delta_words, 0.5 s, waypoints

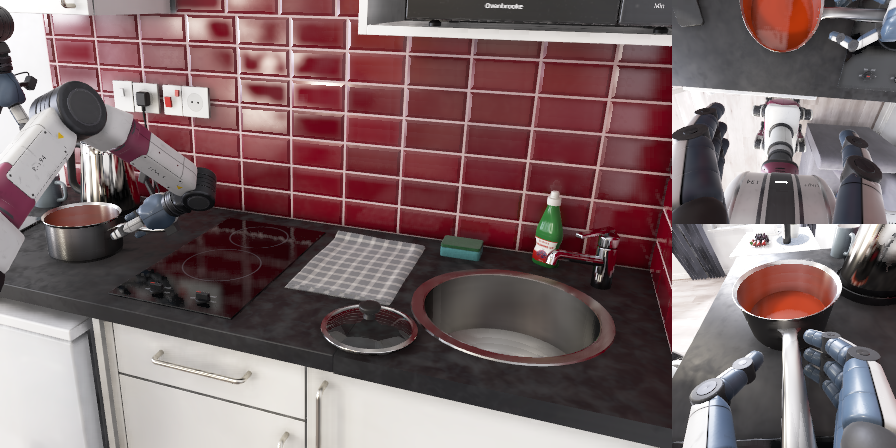R -472 511 1329, -80 52 29, 35 0 94, 46, tips 0 -33 145, 23 31 146, 0 31 146, -23 31 146. L -643 292 1200, 0 100 0, 94 0 -35, 126, tips 0 76 145, 23 -74 147, 0 -74 147, -23 -74 147. Camera 587, 1 35 94, 100 -2 0

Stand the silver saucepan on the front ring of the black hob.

R right 0 tipaway 0 close 14t500508500i500492500m500492500r500492500 L right 0
